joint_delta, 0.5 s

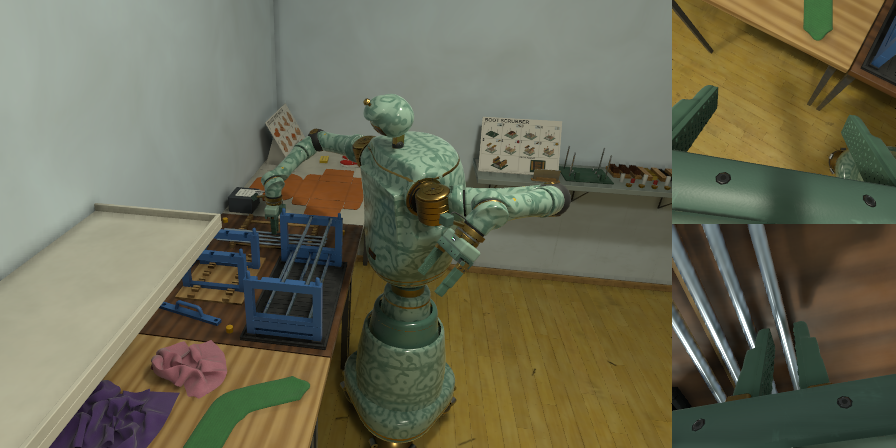R joints 81 76 -96 111 -127 83 42, 407 -394 41, 0 0 -100, -48 -88 0, 19. L joints 86 147 -63 130 140 -70 -9, 243 526 343, 63 0 -78, -18 -97 -15, 110. Torso joints 289. Base. Camera 815 1396 1004, -31 -83 -46, -94 34 2

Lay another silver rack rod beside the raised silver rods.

R484492497489497479509500
